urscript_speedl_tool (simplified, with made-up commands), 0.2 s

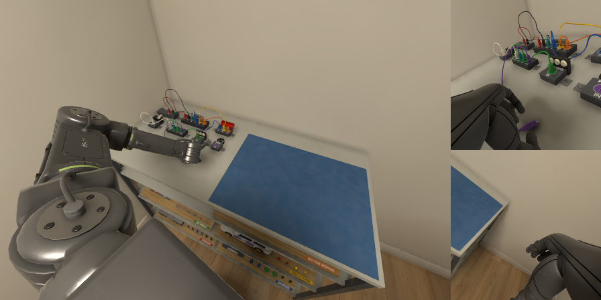R 511 315 -96, 0 100 0, 59 0 81, 81, tips 13 -10 103, 18 89 104, 3 90 105, -11 90 102, -24 88 86. L -141 588 523, 25 93 26, 72 0 -69, 19, tips 14 -17 91, 14 -62 92, 6 -36 62, -8 -33 55, -18 -33 50. Base. Head 37 46. Camera 624, 0 72 70, 100 0 0

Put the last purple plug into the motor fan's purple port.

right: speedl(in_tool([0.000, 0.000, 0.000, 0.00, 0.00, 0.00]), a=5)
right: rq_move(0)
right: set_thumb([0.000, 0.000, 0.000])
right: set_index([0.000, 0.000, 0.000])
right: set_middle([0.000, 0.000, 0.000])
right: set_ring([0.000, 0.000, 0.000])
right: set_little([0.000, 0.000, 0.000])
left: speedl(in_tool([-0.050, -0.042, 0.068, -0.01, 0.44, 0.01]), a=5)
left: rq_move(215)
left: set_thumb([0.000, 0.000, 0.000])
left: set_index([0.001, 0.005, 0.000])
left: set_middle([0.000, 0.000, 0.000])
left: set_ring([0.000, 0.000, 0.000])
left: set_little([0.000, 0.000, 0.000])
set_base([0.000, 0.000, 0.00])
set_head([0.00, 0.00])
